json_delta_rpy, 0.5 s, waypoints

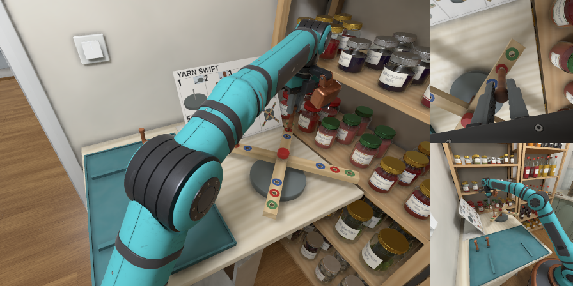R 707 619 189, 0 0 -100, 97 26 0, 18. Base. Camera 329 -12 596, 14 77 -63, 98 -17 1

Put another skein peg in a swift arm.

{"arm": {"position": {"x": 0.2, "y": 0.1, "z": -15.1}, "rotation": {"roll": -0.2, "pitch": -0.2, "yaw": -0.1}, "grip": 0.00}, "base": {"forward": 0.1, "left": -0.3, "turn_left": 0.0}}
